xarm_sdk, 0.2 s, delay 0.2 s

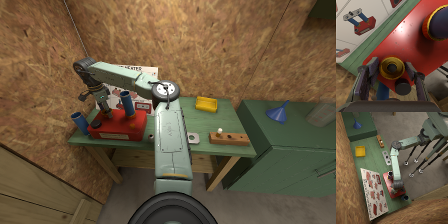R 697 383 907, 0 0 -100, -69 -72 0, 67. Base. Head 5 43. Camera 239 7 1354, 73 6 -68, 9 -100 0
arm.set_servo_cartesian([697.5, 383.0, 906.5, 179.7, 0.0, -44.0])
arm.set_gripper_position(473)
base.move(0.0, 0.0, 0.0)
head.move(5.0, 42.6)

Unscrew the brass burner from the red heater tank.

arm.set_servo_cartesian([697.4, 382.9, 906.9, 180.0, -0.1, -94.6])
